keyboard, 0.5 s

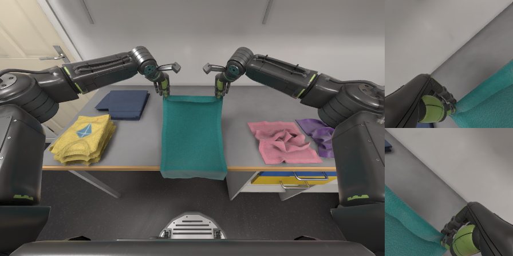R 125 361 537, -1 100 1, -10 -2 99, 1, tips 15 34 124, 22 50 126, 5 50 126, -13 47 122, -27 49 110. L -127 358 538, 2 100 1, -11 1 -99, 0, tips 15 -44 125, 22 -56 127, 1 -52 127, -13 -47 121, -28 -49 109. Base. Head 0 49. Camera 1346, 0 75 66, 100 0 0

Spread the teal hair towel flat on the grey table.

R> f3 w4 x1 L> f3 w4 B 98 0 -0.1
